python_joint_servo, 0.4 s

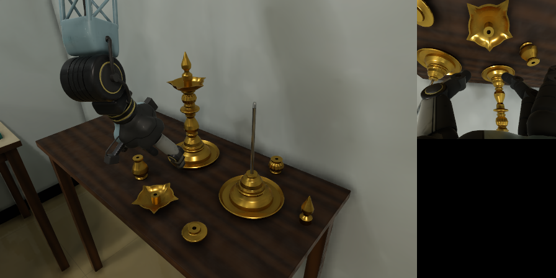R joints -30 58 -17 141 -19 -50 -74, 522 130 129, 45 21 -87, -41 91 1, 67, tips 0 -46 176, 30 125 157, 0 44 178, -30 125 157. Torso joints 697. Camera 346 -462 522, 40 77 -50, 88 -48 -4
arm.servo_j([-0.516, 1.012, -0.290, 2.463, -0.327, -0.880, -1.286])
arm.gripper.move(0.067)
arm.move_thumb(0.000, -0.046, 0.176)
arm.move_index(0.030, 0.125, 0.157)
arm.move_middle(0.000, 0.044, 0.178)
arm.move_ring(-0.030, 0.125, 0.157)
torso.move(0.697)

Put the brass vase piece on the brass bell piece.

arm.servo_j([-0.632, 1.035, -0.265, 2.484, -0.368, -0.918, -1.396])
arm.move_index(0.030, 0.124, 0.157)
